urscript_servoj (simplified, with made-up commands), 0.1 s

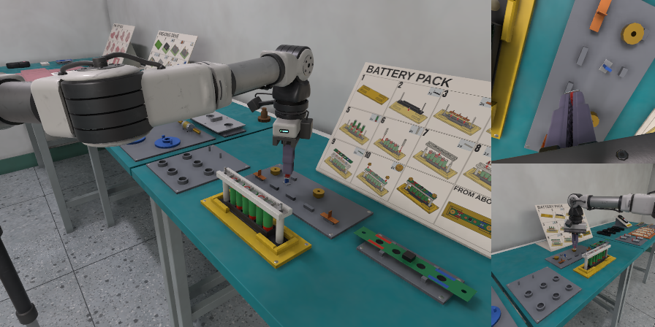R joints 53 95 -91 84 -85 89 -110, 812 -110 72, 1 0 -100, 62 78 0, 3. Torso joints 586. Base. Camera 506 -689 409, 30 84 -45, 94 -34 -1
servoj([0.9249, 1.6664, -1.5874, 1.4692, -1.4805, 1.5573, -1.9260])
rq_move(249)
set_torso([0.586])
set_base([0.000, 0.000, 0.0000])

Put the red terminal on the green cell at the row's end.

servoj([1.0157, 1.6834, -1.5525, 1.6091, -1.4571, 1.5831, -2.1793])
rq_move(255)
set_base([0.000, 0.000, 0.0001])
